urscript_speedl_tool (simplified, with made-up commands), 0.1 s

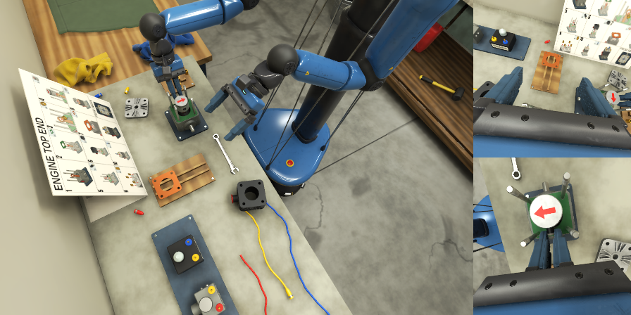R -183 734 557, 16 94 -30, -89 0 -46, 11. L -25 603 366, -68 59 -43, -54 0 84, 94. Base. Camera 853, 3 92 40, 100 -3 0

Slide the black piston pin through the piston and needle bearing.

right: speedl(in_tool([0.000, 0.000, 0.000, 0.00, 0.00, 0.00]), a=5)
right: rq_move(210)
left: speedl(in_tool([0.000, 0.000, 0.000, 0.00, 0.00, 0.00]), a=5)
left: rq_move(0)
set_base([0.000, 0.000, 0.00])
